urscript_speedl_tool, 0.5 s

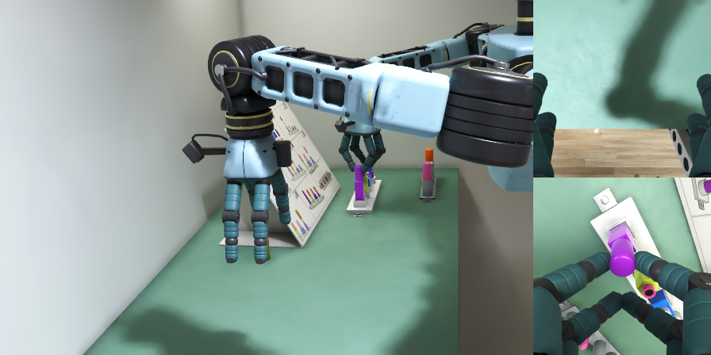R 194 474 1633, 0 100 0, -72 0 69, 14, tips 18 -15 130, 19 16 130, -19 6 127, -19 -6 128. L -36 333 867, 0 100 0, 25 0 97, 112, tips 19 66 131, 19 -66 131, -19 -66 131, -19 66 131. Base. Camera 582, -2 29 96, 100 8 0

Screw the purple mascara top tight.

speedl(in_tool([0.012, -0.030, -0.002, 0.01, 0.00, 1.73]), a=5) # right
rq_move(255) # right
set_thumb([0.000, 0.000, 0.000]) # right
set_index([0.000, 0.000, 0.000]) # right
set_middle([0.000, 0.000, 0.000]) # right
set_ring([0.000, 0.000, 0.000]) # right
speedl(in_tool([0.000, 0.000, 0.000, 0.00, 0.00, 0.00]), a=5) # left
rq_move(0) # left
set_thumb([0.000, 0.000, 0.000]) # left
set_index([0.000, 0.000, 0.000]) # left
set_middle([0.000, 0.000, 0.000]) # left
set_ring([0.000, 0.000, 0.000]) # left
set_base([0.000, 0.000, 0.000])
